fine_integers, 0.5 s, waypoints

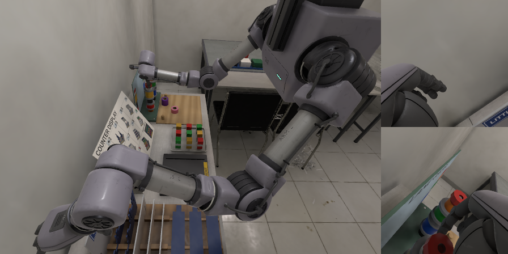R 583 -411 1035, 0 0 -100, 4 -100 0, 21, tips 11 21 124, 22 69 125, 5 45 62, -12 43 56, -28 40 50. L 616 442 1147, 0 -2 -100, -100 1 0, 96, tips 15 12 123, 26 -105 124, 5 -106 125, -16 -106 122, -40 -102 103. Base. Camera 402 605 1633, -7 -73 -68, -100 3 7
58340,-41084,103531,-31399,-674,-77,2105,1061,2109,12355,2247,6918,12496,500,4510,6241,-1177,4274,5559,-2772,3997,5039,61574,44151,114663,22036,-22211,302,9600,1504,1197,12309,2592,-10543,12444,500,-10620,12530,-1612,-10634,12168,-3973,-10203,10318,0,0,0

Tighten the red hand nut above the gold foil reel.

58309,-41046,103550,-31181,4091,-80,670,2073,4428,11844,2054,4701,11721,500,4430,6294,-1166,4278,5551,-2730,3924,5090,61522,44113,114616,22025,-22203,301,9600,1500,1195,12309,2592,-10541,12444,500,-10617,12530,-1612,-10634,12168,-3972,-10201,10319,-13,-3,-4
